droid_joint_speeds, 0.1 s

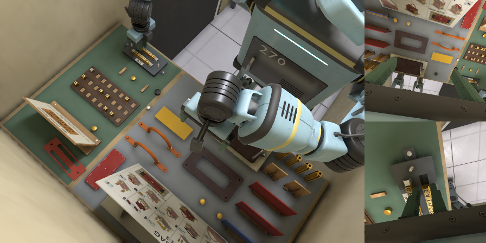R joints 61 105 -94 123 73 -49 116, 191 -514 48, 1 0 -100, -100 3 -1, 22. L joints 117 -2 -81 65 -78 104 -110, 459 -61 398, 0 0 -100, 0 -100 0, 110. Torso joints 505. Base. Camera 729 6 1115, -33 -16 -93, -62 78 9

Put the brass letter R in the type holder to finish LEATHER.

[0.10, -0.33, 0.33, -0.29, 0.26, -0.37, -0.07, 0.80, 0.00, -0.02, 0.00, -0.04, 0.00, 0.00, -0.02, 0.00, 0.000, 0.000, 0.000, 0.00]
